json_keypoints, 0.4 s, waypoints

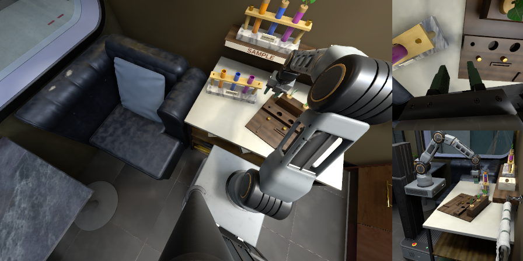R 546 55 156, 6 0 -100, -1 -100 0, 39. Base. Camera -10 193 701, 33 17 -93, 47 -88 0
{"arm": {"points": [538.3, 54.8, 275.7, 546.2, 84.5, 156.0, 545.9, 25.5, 155.9]}, "base": [0.0, 0.0, 0.000]}

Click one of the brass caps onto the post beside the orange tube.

{"arm": {"points": [469.6, -83.8, 214.0, 488.7, -57.4, 94.8, 478.0, -115.5, 94.9]}}
